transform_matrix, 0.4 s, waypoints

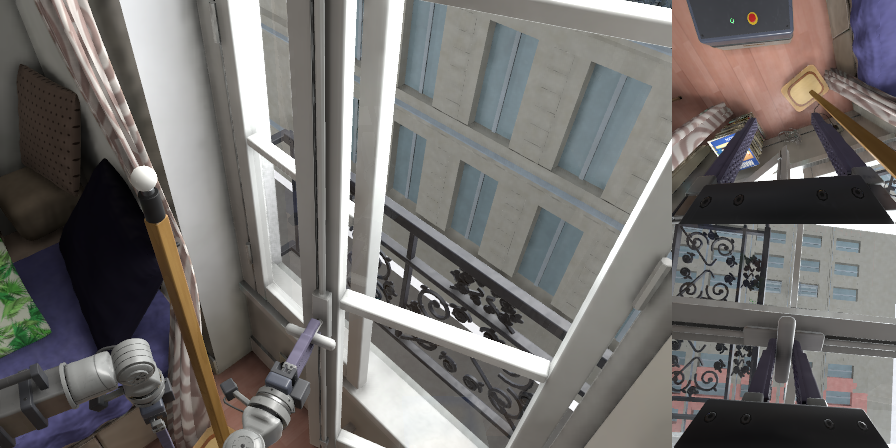R 806 95 1010, 76 65 0, -1 0 100, 21. L 510 170 772, 0 0 -100, 0 100 0, 80. Camera 592 -418 1832, 32 63 -71, 90 -44 1
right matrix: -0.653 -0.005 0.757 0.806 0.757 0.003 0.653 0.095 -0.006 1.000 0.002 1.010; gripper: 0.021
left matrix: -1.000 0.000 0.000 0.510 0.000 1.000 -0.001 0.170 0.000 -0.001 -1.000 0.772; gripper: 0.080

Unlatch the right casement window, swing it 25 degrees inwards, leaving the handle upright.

right matrix: -0.631 -0.199 0.750 0.797 0.717 0.219 0.662 0.086 -0.295 0.955 0.004 1.010; gripper: 0.000
left matrix: -1.000 0.000 0.000 0.510 0.000 1.000 0.000 0.170 0.000 0.000 -1.000 0.772
